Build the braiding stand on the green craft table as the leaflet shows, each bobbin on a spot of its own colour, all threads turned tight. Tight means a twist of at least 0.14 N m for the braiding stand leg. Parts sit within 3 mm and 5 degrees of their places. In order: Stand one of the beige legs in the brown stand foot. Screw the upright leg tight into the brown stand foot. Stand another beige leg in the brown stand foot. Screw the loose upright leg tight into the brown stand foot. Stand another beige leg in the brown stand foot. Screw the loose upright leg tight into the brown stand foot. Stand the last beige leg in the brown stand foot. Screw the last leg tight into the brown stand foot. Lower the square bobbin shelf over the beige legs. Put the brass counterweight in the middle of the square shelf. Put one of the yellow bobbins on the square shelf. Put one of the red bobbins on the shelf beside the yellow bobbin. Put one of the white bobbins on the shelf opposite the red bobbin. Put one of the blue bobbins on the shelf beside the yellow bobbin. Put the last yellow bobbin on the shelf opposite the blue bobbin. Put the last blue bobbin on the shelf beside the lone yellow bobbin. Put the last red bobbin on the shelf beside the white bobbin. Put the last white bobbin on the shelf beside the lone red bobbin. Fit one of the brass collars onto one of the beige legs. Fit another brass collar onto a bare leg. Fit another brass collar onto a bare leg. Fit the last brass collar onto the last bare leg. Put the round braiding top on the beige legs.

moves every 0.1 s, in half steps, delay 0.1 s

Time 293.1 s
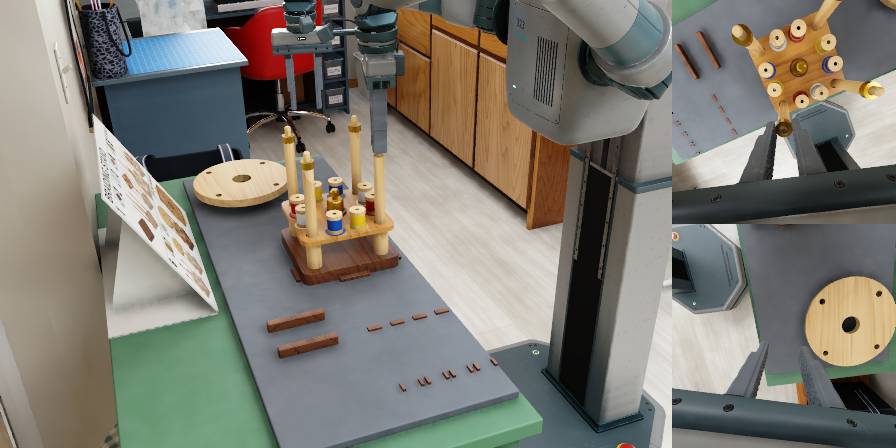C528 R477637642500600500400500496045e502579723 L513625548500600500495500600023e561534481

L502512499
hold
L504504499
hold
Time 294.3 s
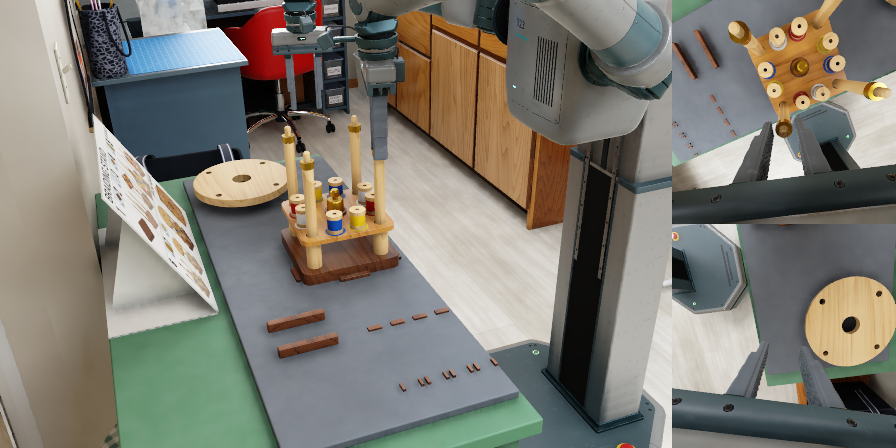C528 R477637642500600500400500496045e502579723 L513627548500600500495500600032e560535481

R465540492500488500500e486516483 L509428470
R447562488500482500520e481524476 L515418445500500500503
R431582483500476500500e474530464 L522432411
R421596481500472500522 L528456387502500499504e582510430
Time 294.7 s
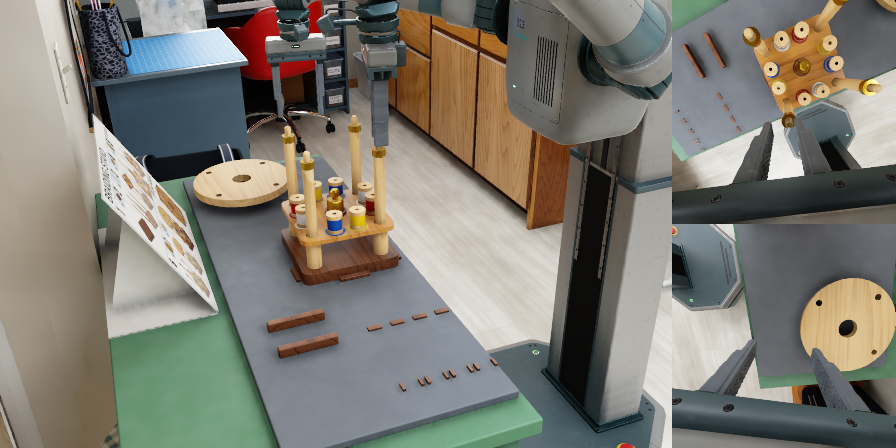C528 R472642641500600500400500491086e501581721 L514618544500600500495500600033e565532479

R417602482501468502500 L531488371
R420602482501468502500 L532514366
R436592487500474503500 L531538368
R454574490 L532552373500500500504
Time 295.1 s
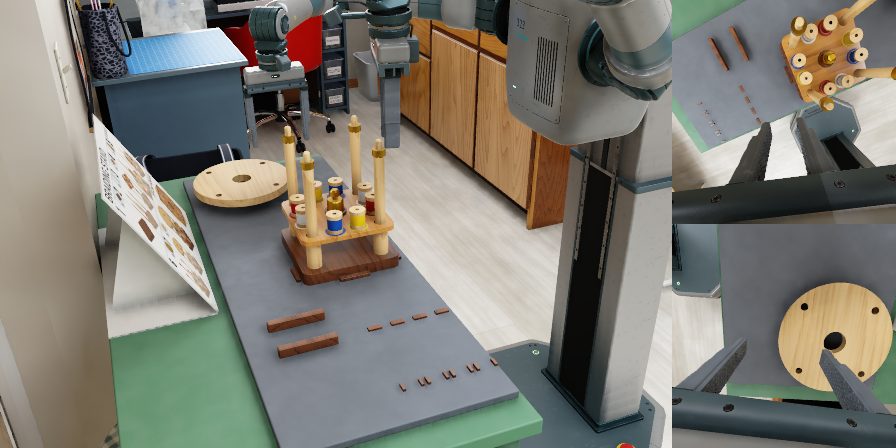C528 R459658638501600500403501475108e496587715 L518614526500600501495499600037e579535467

R473548495 L532562376e568564434
L532564378e568562441
L532566378e566560448
L530566380497500500504
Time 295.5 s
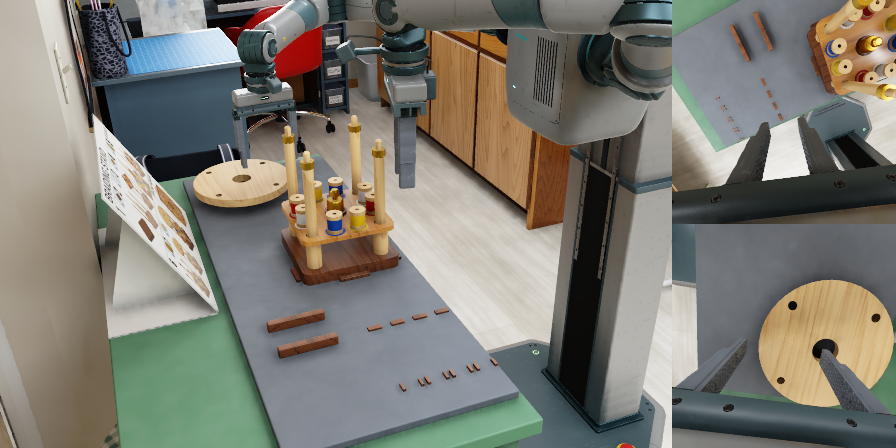C528 R453668637500600500405500468108e495592712 L522623506500600501496499600041e591545455

L528564387
L524558397
L519544421
L517532444
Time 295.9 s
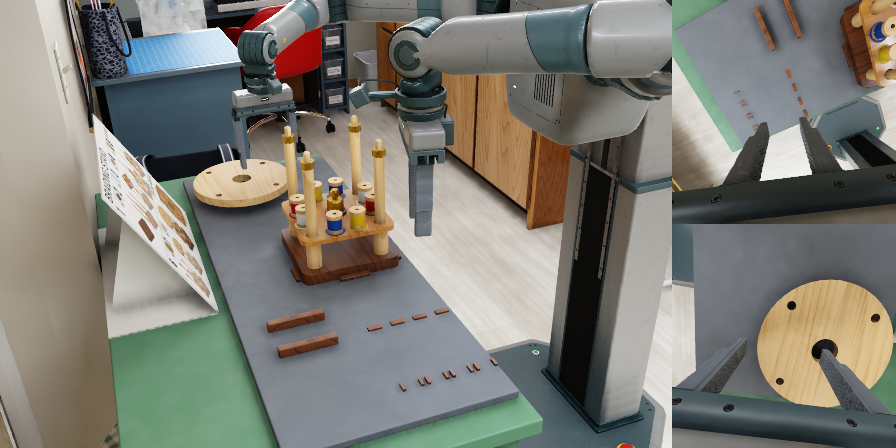C528 R453668637500600500405500468108e495592712 L526633487500600501496499600045e601555448

L511518469
hold
hold
hold
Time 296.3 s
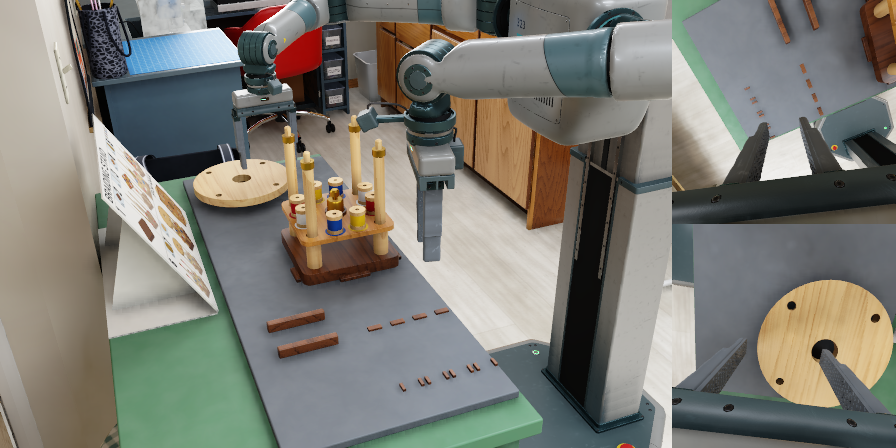C528 R453668637500600500405500468108e495592712 L528638480500600500496500600045e605559445

hold
hold
hold
R501498502 L501496504
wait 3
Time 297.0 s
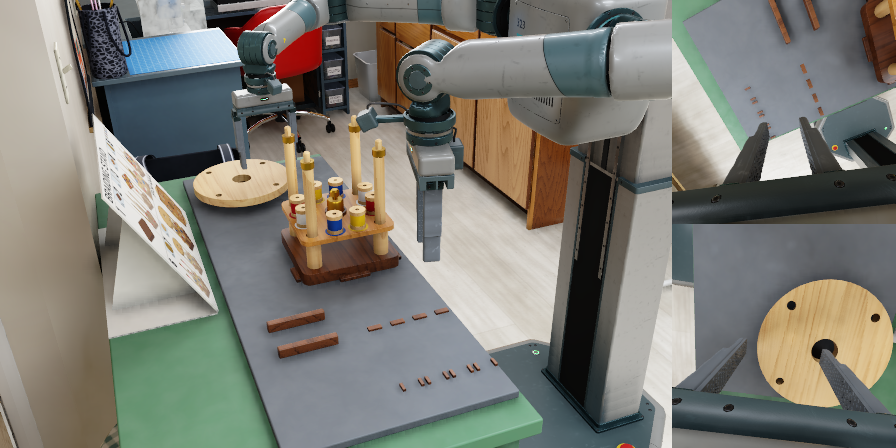C528 R453668637500600500405500468108e495592712 L528638480500600500496500600045e605559445

hold
R500516503
R498532501
R498542501
R498542501
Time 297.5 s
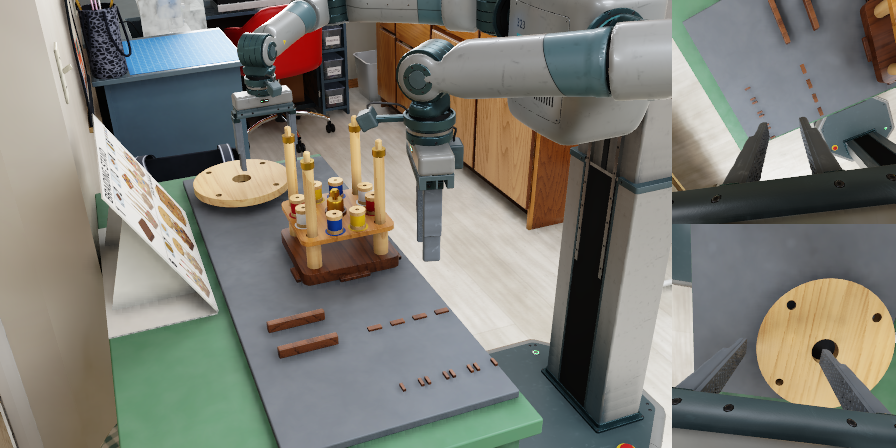C528 R453670637500600500405500468108e494593711 L528637480500600500496500600045e605559445

R500540500
R501536502
R501526502
hold
